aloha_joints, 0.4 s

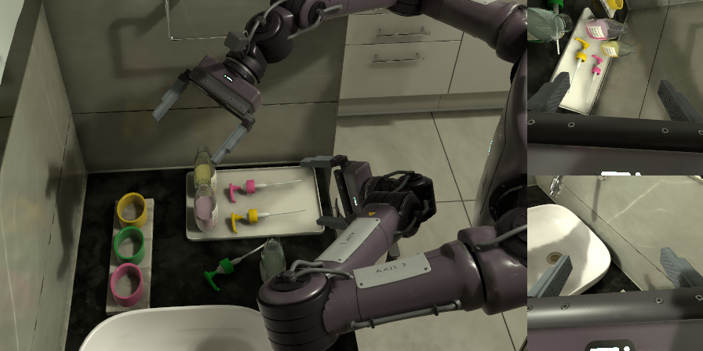R joints 85 30 -72 93 -40 2 69, 596 113 1249, 36 84 -41, 93 -28 25, 110. L joints 79 31 -115 134 -5 -86 8, 412 -18 1043, 84 -24 -49, 41 -32 85, 110. Torso joints 809. Base. Camera 225 827 2014, 22 -64 -73, -94 -33 0
[1.376, 0.533, -2.000, 2.334, -0.092, -1.501, 0.134, 1.00, 1.480, 0.516, -1.252, 1.620, -0.701, 0.031, 1.204, 1.00, 0.809, 0.000, 0.000, 0.000]

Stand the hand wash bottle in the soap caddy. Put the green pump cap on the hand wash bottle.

[1.360, 0.547, -1.976, 2.344, -0.088, -1.504, 0.105, 1.00, 1.489, 0.514, -1.248, 1.618, -0.709, 0.034, 1.210, 1.00, 0.770, 0.000, 0.000, 0.000]
